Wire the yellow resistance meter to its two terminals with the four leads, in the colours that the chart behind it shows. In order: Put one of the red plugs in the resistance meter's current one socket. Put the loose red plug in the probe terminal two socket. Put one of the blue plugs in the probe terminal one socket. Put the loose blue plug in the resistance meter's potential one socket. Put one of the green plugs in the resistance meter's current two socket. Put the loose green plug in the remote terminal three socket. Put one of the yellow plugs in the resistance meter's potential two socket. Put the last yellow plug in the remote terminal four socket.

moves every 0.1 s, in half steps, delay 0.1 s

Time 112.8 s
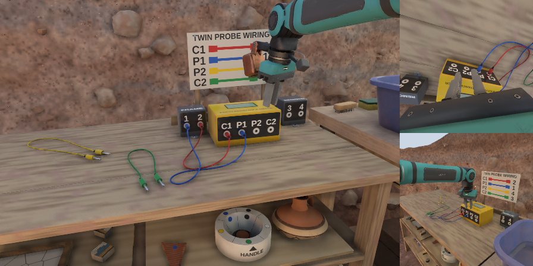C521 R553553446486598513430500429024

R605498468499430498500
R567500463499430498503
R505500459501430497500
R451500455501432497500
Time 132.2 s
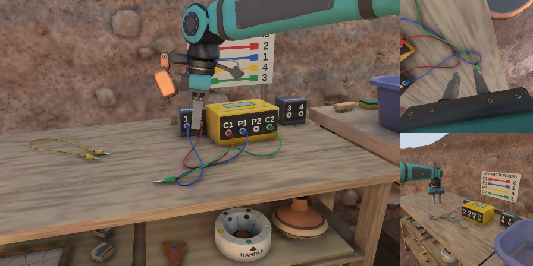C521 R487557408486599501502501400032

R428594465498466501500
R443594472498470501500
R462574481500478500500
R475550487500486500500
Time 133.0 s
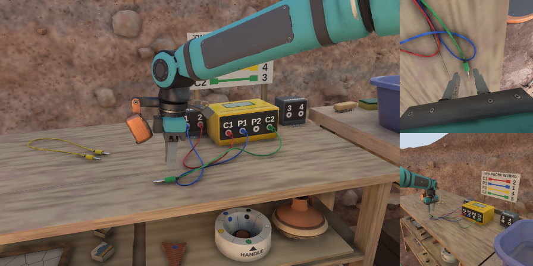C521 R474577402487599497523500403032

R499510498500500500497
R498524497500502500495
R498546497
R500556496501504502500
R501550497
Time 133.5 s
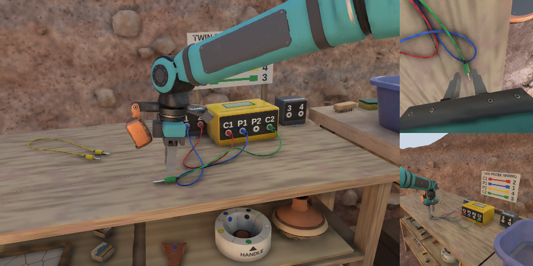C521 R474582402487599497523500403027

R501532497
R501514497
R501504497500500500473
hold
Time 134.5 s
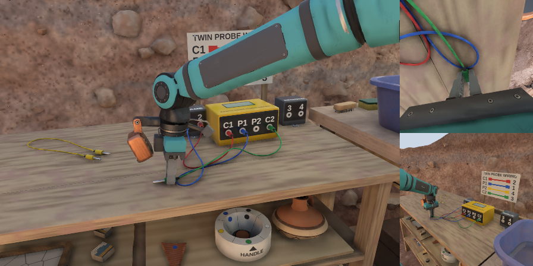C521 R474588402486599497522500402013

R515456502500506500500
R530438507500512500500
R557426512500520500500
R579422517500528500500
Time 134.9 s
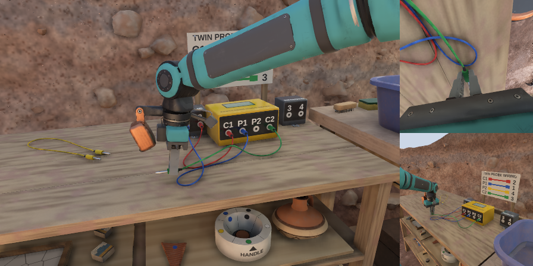C521 R477581403486599498517500401013

R603434521500536500500
R617452526500538500500
R631474529502540499500
R638486532502540499500
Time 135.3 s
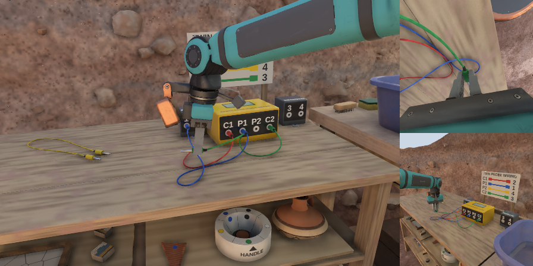C521 R498570408485599501493500400013

R641496533502542499500
R641500533501540497500
R642500532501540497500
R642500532501540497500
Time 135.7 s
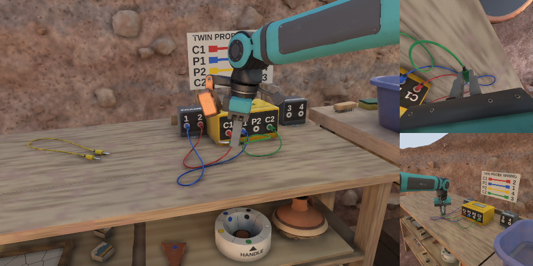C521 R523569413486599504468500405013

R642500532502542499500
R641500533501542497500
R640500535501540497500
R638500539501540497500
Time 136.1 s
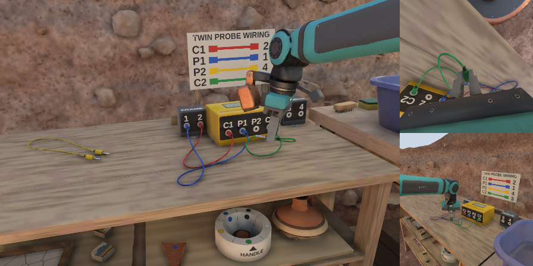C521 R548569419487599508445499416013

R632500552501540497500
R621500566501542497500
R611500587501540497500
R600500600501540497500
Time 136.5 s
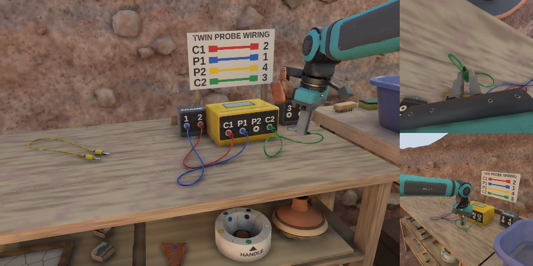C521 R570569430489599510426499433013

R589500609501540497500
R576500615502542499500
R555502622502540499500
R534506627502540499500
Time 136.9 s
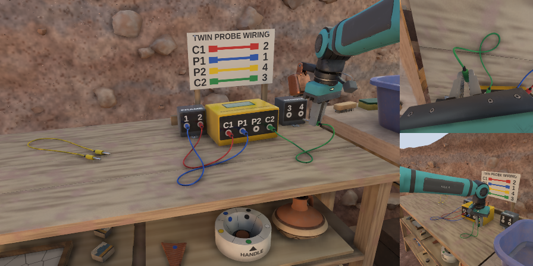C521 R584569450493599513412499453013

R510518630500538500500
R495528628502538499500
R484536618502532499500
R481538602502524499500
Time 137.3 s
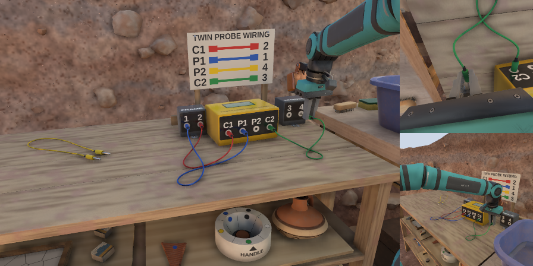C521 R585573470496599514404500472013

R483532579502514499500
R489524559
R494512536501502502500
R497504521501502502500
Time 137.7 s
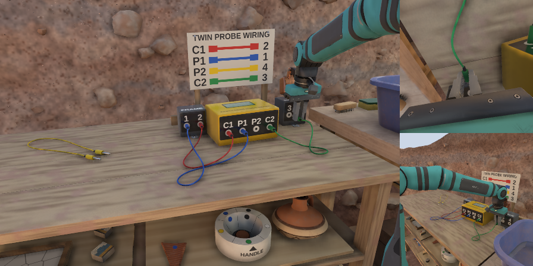C521 R583579484498599514402500481013

hold
R498498501
hold
hold
hold
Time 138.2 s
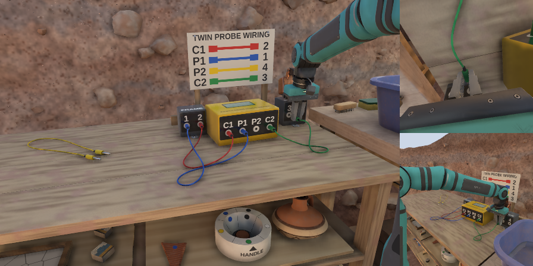C521 R582579486497599514402500482013

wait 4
R499498498
hold
hold
R498498501
R497498507
R495498515
R496498519
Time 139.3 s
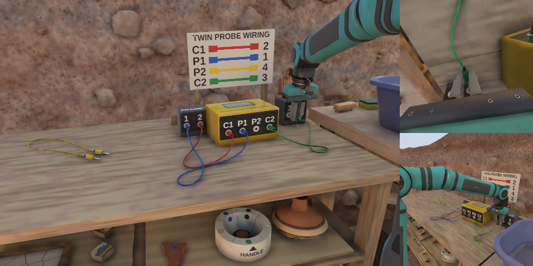C521 R582579488497599514402500482013

R495498522
R495498522
R496498519500498500500
R497498514
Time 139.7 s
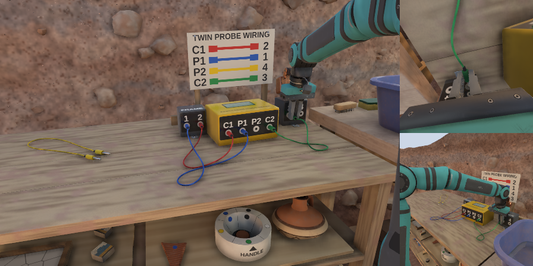C521 R581579491497599514402500482013

R496498512
R496498512
R496498512
R497498514
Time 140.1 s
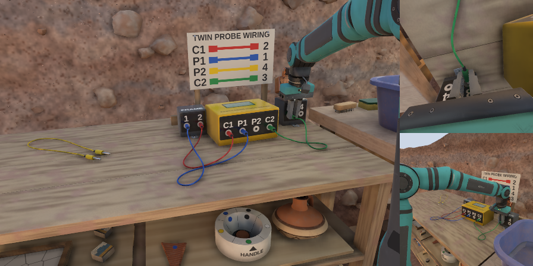C521 R581579493497599514402500481013

R495498515
R495498515
R496498512
R496498512
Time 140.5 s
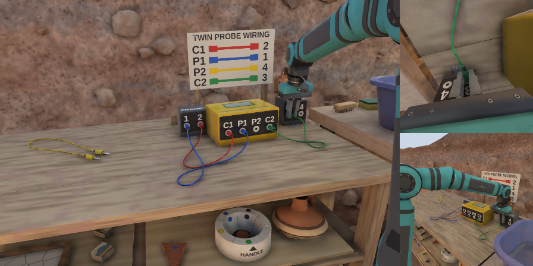C521 R581579495497599513402500481013

hold
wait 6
R498498501
R500498496
R499498494
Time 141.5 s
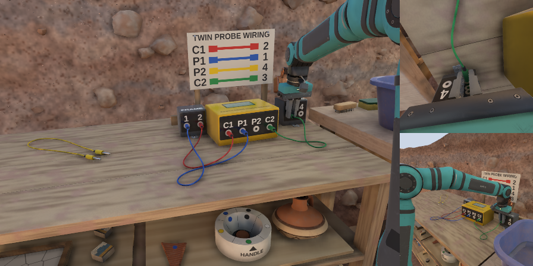C521 R581579495497599513402500481013

hold
hold
R498498497500500500510
hold
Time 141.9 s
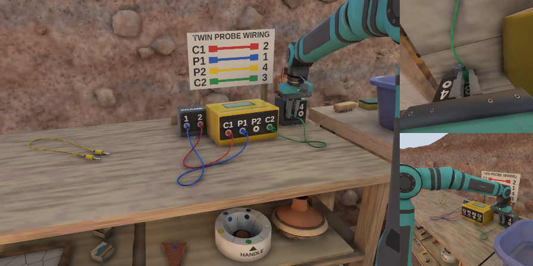C521 R580579495497599514402500481013

R499498498
hold
hold
hold
hold
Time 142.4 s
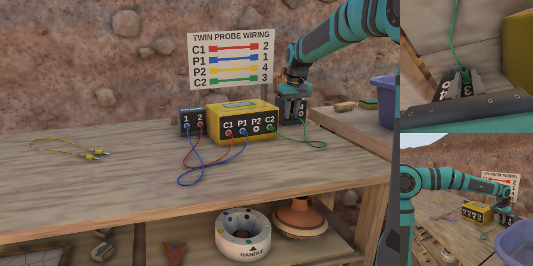C521 R580579495497599514402500481023

R501488497
R500478493
R497456488500506500500
R490434480500512500500
R480408472501522502500
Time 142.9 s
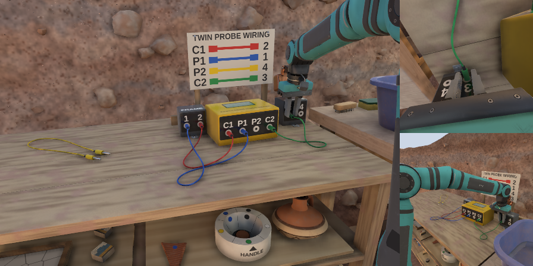C521 R580575494498599514401500483023

R471396464503530501500
R454402453502536499500
R438418442500540500500
R417446434500542500500
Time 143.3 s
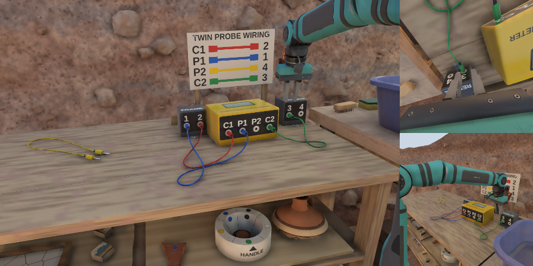C521 R575560489500599515400500498023

R400468435500542500500
R384486443500542500500
R374496453500542500503
R366500463501544502500
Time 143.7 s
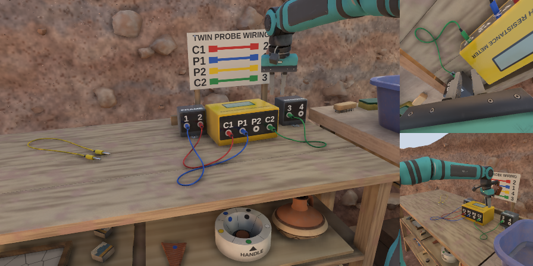C521 R559553478504599515403500524023

R361498469501542502500
R361498474501542502500
R361498474500542500500
R361498474500544500500
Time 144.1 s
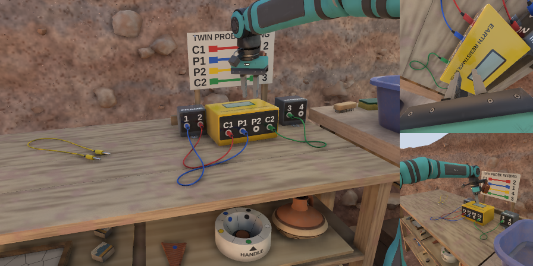C521 R531553472509599514414500552026

R361498474501544502500
R361498474501542502500
R361498474501542502503
R360498472500542500500
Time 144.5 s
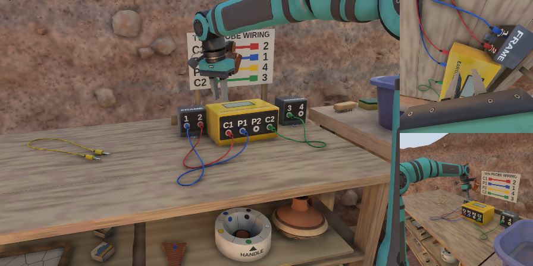C521 R506553468512598512431500573026

R362498471498544501500
R363498473498544501500
R363496473501542502500
R361498474500542500500
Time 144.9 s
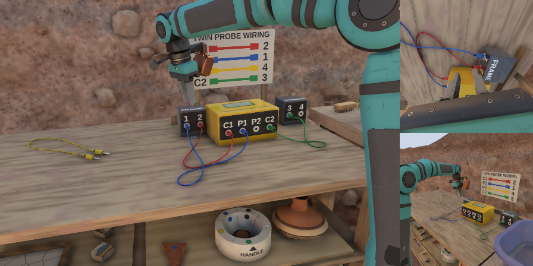C521 R484553464515598509450500587029

R361498474500542500500
R361498474498544501500
R363498473500542500500
R362498471500542500500
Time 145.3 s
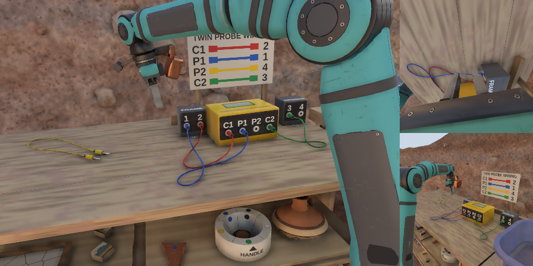C521 R455553459518598504478500598029

R363500473500542500500
R368512474498544501500
R381528475498544501503
R396556477498542501500
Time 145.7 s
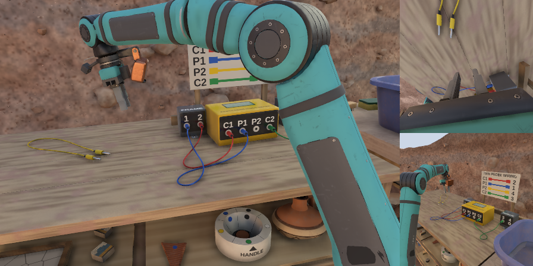C521 R431554454519598499505500600029

R412578480500542500500
R429590485500538500500
R445588487500534500500
R461570491501524502500
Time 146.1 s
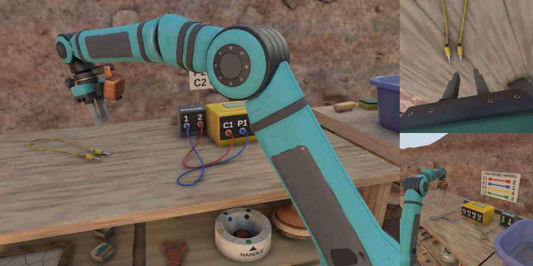C521 R415568451519598495530500595032

R477548493501516502500
R490522495501508502500
R498506497498504501500
hold
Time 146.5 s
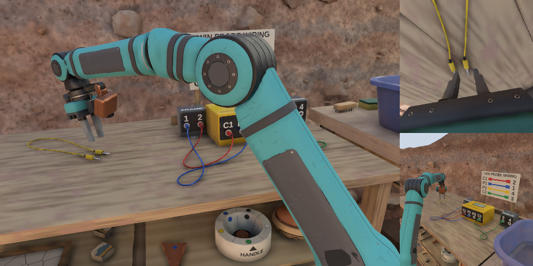C521 R411576451518598493539499592032

hold
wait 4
R503496498
hold
hold
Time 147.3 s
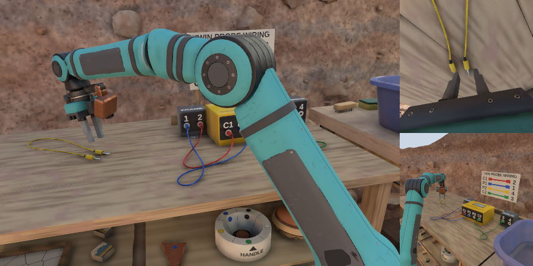C521 R411576451517598492539500592032

R502508499
R502524499502502499500
R500546500502504499500
R500558500502506499500
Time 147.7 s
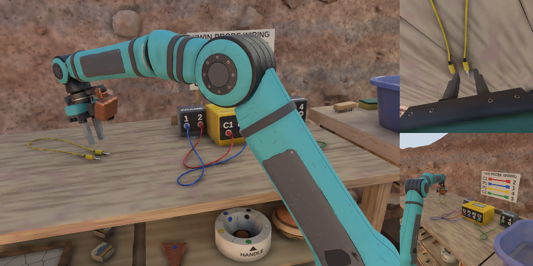C521 R411579451518598493540500592032

R502552499
R503534501
R503512498
R502502499501500502468
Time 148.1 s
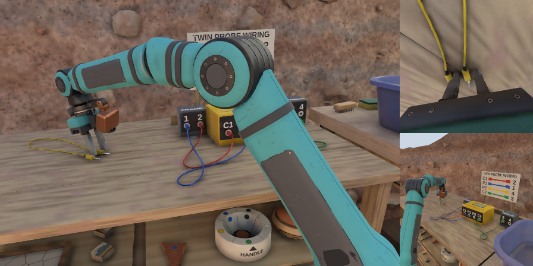C521 R411588451518598492542499591032

hold
hold
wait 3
R503488498
R505476497498498501500
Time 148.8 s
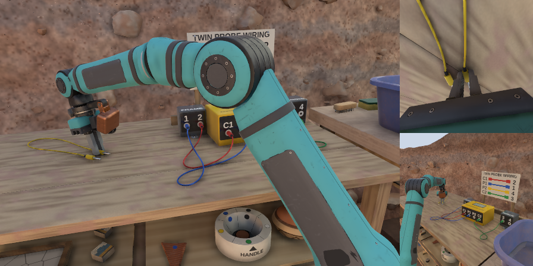C521 R411588451517598493542499591013

R516454492498490501500
R529438486500482500500
R553424476500470500500
R574420468502460499500
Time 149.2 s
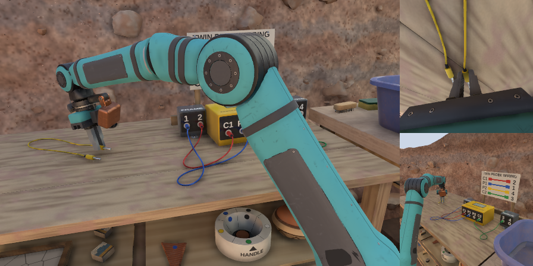C521 R414581450518598493536500593013

R598432460500450500500
R611450455500446500500
R622472450500444500500
R627486447502444499500
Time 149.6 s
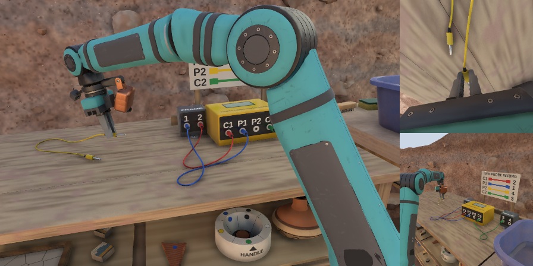C521 R431570443519598499506500600013

R630494445502442499500
R630496445502442499500
R630496445500444500500
R630496445500444500500
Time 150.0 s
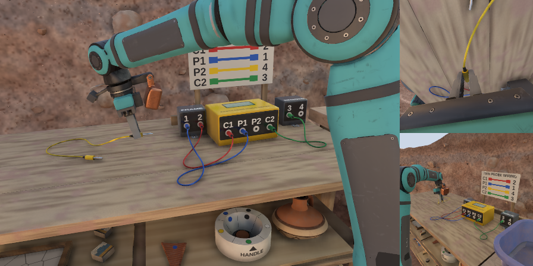C521 R454570433518598506470499595013

R630496445499444498500
R631496446501442497500
R632496455502444499500
R633498464502444499500
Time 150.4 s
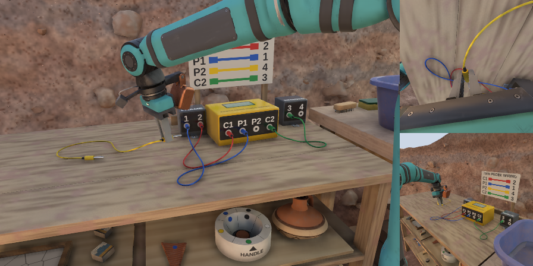C521 R477570424515598512439500579013

R635498482500444500500
R636498495500442500500
R638496510500442500500
R640496516502444499500
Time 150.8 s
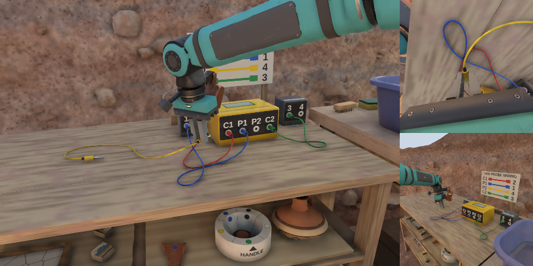C521 R501570421509598516415500553013

R639496519502444499500
R637498523502444499500
R627500534502442499500
R616504550502442499500
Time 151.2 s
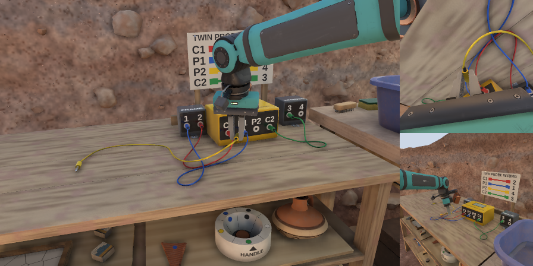C521 R525570424503598518402499520013

R597514569502444499500
R579524585502448499500
R554532591503456498500
R533536590501466497500
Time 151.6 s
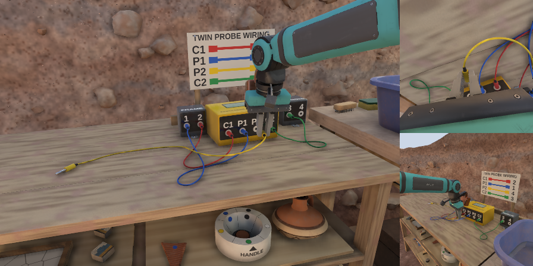C521 R542573436496598519401499486013

R513532574502480499500
R501524558502490499500
R495512534
R496502519
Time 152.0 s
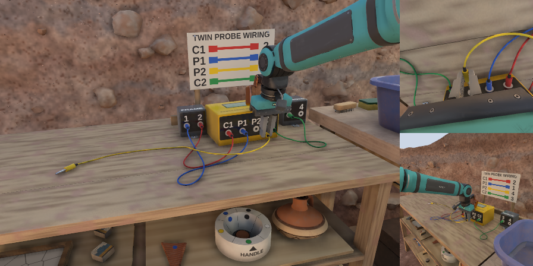C521 R545579449495598519403500474013

R498498508500500500500
hold
hold
hold
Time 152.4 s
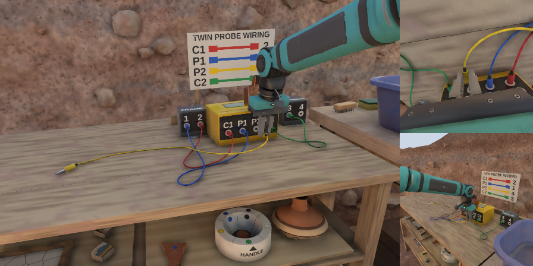C521 R545579451495598519403500474013

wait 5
R499500498
hold
hold
hold
R500496500
R499494503
R499496506
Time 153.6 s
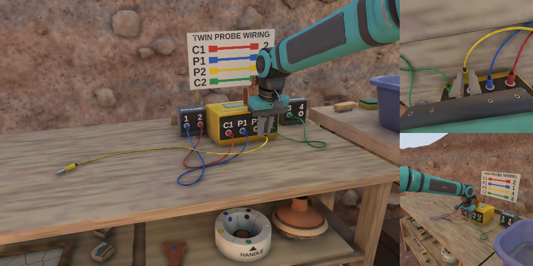C521 R544579452495598519403500474013

R497496507
R498498508
R497498511
R496498517
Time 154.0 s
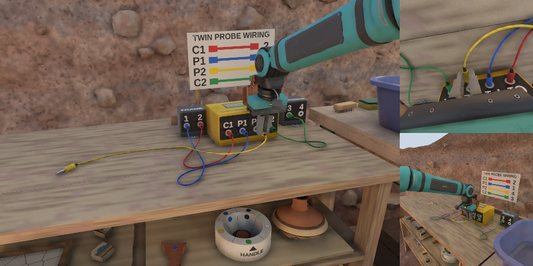C521 R544579453495598519403500474013

R494498520
R493496526
R492496529
R491498531
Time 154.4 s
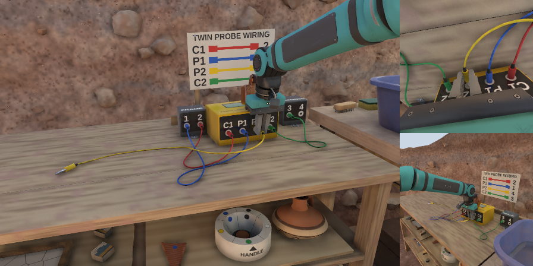C521 R543579457495598518403500474013

R491498531
hold
R496498509
hold
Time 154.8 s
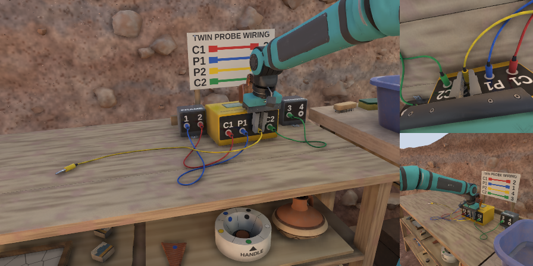C521 R542579461496598517403500474013

R498496504
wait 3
R499496498
R500496496
R500496493
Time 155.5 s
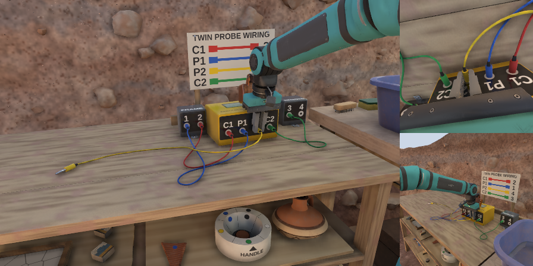C521 R542579461495598517403500474013

hold
hold
R500496496500498500510
R501496497
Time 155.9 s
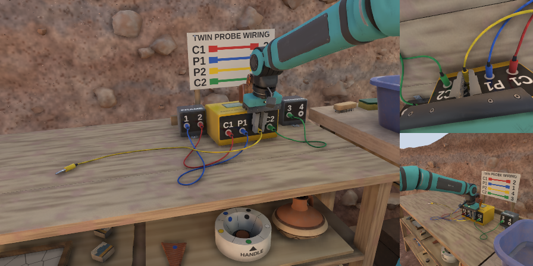C521 R542579461495598519403500474013

hold
hold
hold
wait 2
R500490496
